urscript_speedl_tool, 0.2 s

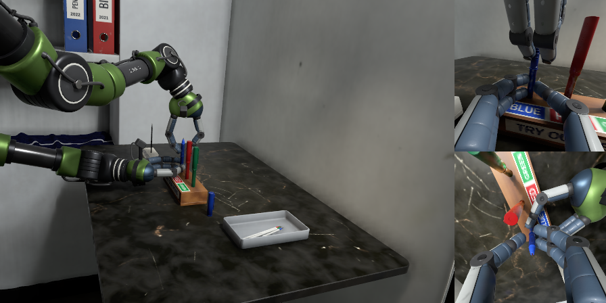R -94 289 971, 0 100 0, -99 0 -12, 11, tips 0 -15 146, 12 14 147, -12 13 147. L -103 347 977, 84 0 55, 55 1 -84, 4, tips 0 12 145, 12 -9 146, -12 -10 146. Base. Camera 1161, 3 29 96, 100 -9 0

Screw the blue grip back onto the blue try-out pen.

speedl(in_tool([-0.070, 0.001, 0.000, 0.00, 0.00, 0.00]), a=5) # right
rq_move(233) # right
set_thumb([0.000, 0.000, 0.000]) # right
set_index([0.000, 0.000, 0.000]) # right
set_middle([0.000, 0.000, 0.000]) # right
speedl(in_tool([0.000, 0.000, 0.000, 0.00, 0.00, 0.00]), a=5) # left
rq_move(255) # left
set_thumb([0.000, 0.000, 0.000]) # left
set_index([0.000, 0.000, 0.000]) # left
set_middle([0.000, 0.000, 0.000]) # left
set_base([0.000, 0.000, 0.00])
